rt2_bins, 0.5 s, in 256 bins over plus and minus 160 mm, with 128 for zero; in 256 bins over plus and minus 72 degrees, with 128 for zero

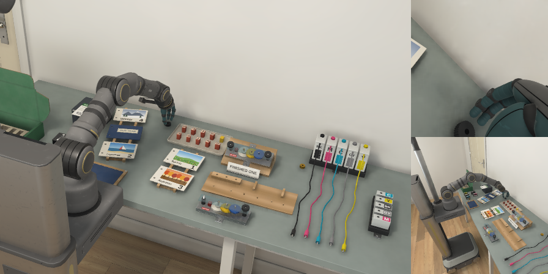R 691 -29 29, 0 0 -100, 100 -5 0, 29, tips 13 19 104, 20 61 105, 5 61 105. Base. Camera -949 -703 1166, 79 24 -56, 34 -94 7

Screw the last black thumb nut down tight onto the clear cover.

0 129 128 120 128 128 128 164 128 126 128 128 128 128 128 128 128 128 128 128
